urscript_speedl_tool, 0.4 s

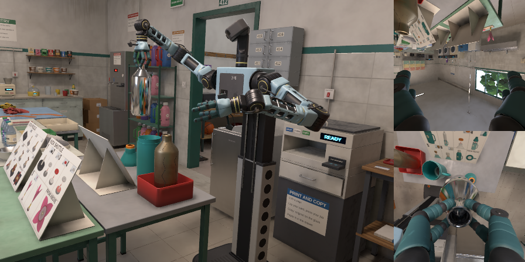R -316 -20 1797, 0 100 0, -72 0 70, 17, tips 20 -16 129, 19 17 130, -19 20 131, -19 -20 131. L 3 150 1143, -96 25 11, -11 0 -99, 112, tips 18 86 119, 19 -87 118, -19 -87 119, -19 86 119. Base. Camera 590, 1 19 98, 100 -5 0

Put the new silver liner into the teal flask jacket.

speedl(in_tool([0.000, 0.000, 0.000, 0.00, 0.00, 0.00]), a=5) # right
rq_move(251) # right
set_thumb([0.000, 0.000, 0.000]) # right
set_index([0.000, 0.000, 0.000]) # right
set_middle([0.000, 0.000, 0.000]) # right
set_ring([0.000, 0.000, 0.000]) # right
speedl(in_tool([0.000, 0.000, 0.000, 0.00, 0.00, 0.00]), a=5) # left
rq_move(0) # left
set_thumb([0.000, 0.000, 0.000]) # left
set_index([0.000, 0.000, 0.000]) # left
set_middle([0.000, 0.000, 0.000]) # left
set_ring([0.000, 0.000, 0.000]) # left
set_base([0.005, -0.073, -0.041])
